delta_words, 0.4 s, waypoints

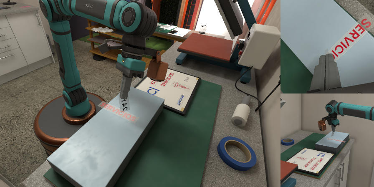R -37 314 382, -17 92 -35, -45 24 86, 0. Camera 474, 3 63 78, 100 -5 0

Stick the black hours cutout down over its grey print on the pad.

R right 124 down 9 away 114 tipaway 3 cw 23
